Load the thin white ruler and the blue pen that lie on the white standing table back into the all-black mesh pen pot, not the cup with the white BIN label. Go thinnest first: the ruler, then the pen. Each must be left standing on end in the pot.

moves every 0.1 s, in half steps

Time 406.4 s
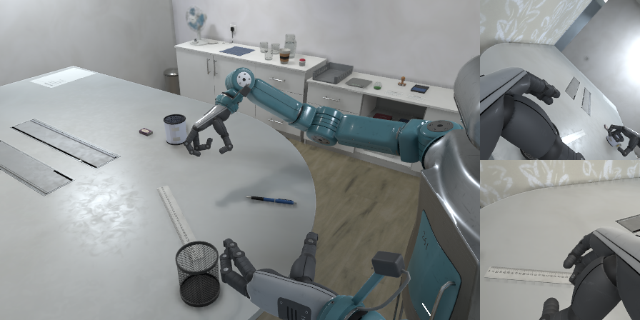C531 R478623460513582444401504483030t516516607i516578607m506544574e560619496 L509593349496512599599490505096t515512623i521394624m504394625e566649281

R443518457531480514500
R445520458529480513500
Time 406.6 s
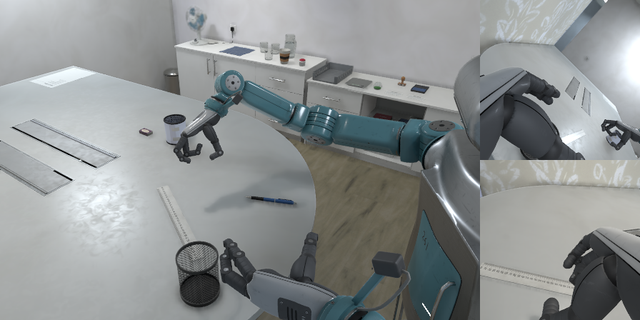C531 R472626456513588455403501476030t516516607i516578607m506544574e555615489 L509593349496512599599490505096t515512623i521394624m504394625e566649281

R448522457530482511500
R452526457532482512500
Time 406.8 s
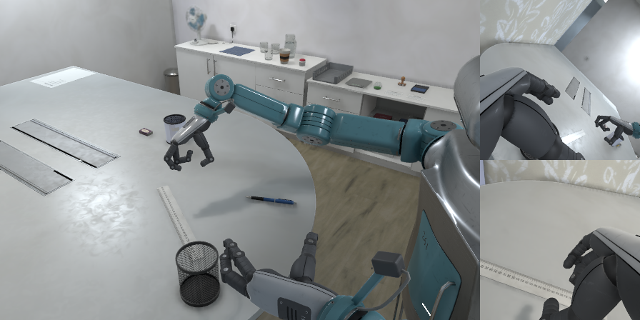C531 R466628452512593466405501469030t516516607i516578607m506544574e550611482 L509593349496512599599490505096t515512623i521394624m504394625e566649281

R458528460531482514500
R464538466528486512500
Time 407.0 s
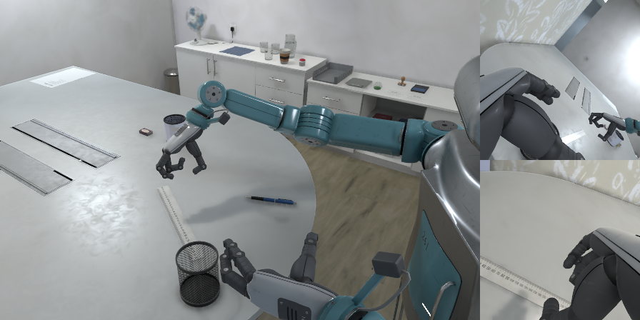C531 R462632448509597478407501463030t516516607i516578607m506544574e547608475 L509593349496512599599490505096t515512623i521394624m504394625e566649281

R468546470522488509500
R479550480514492507500
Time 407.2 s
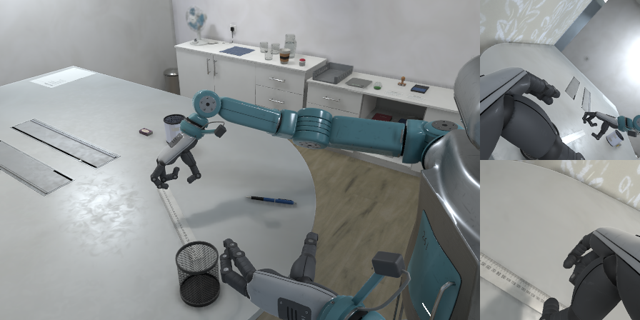C531 R459637446507599485409501459030t516516607i516578607m506544574e545608470 L509593349496512599599490505096t515512623i521394624m504394625e566649281

R488544489
R495530497502500501500
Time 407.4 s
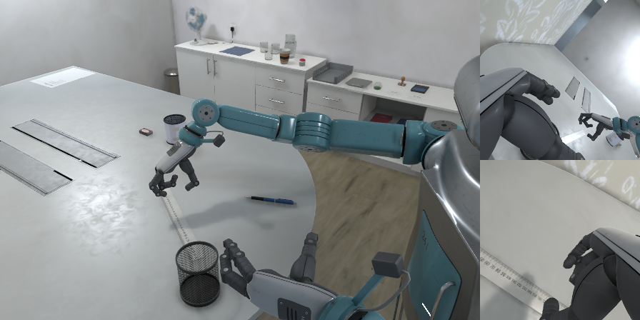C531 R458642445506599487409500459030t516516607i516578607m506544574e545610468 L509593349496512599599490505096t515512623i521394624m504394625e566649281

R498512499502500501500
hold
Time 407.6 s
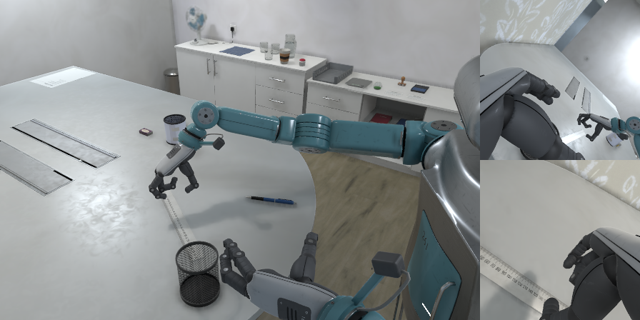C531 R458642445506599488409500459030t516516607i516578607m506544574e545611468 L509593349496512599599490505096t515512623i521394624m504394625e566649281

hold
R498530495
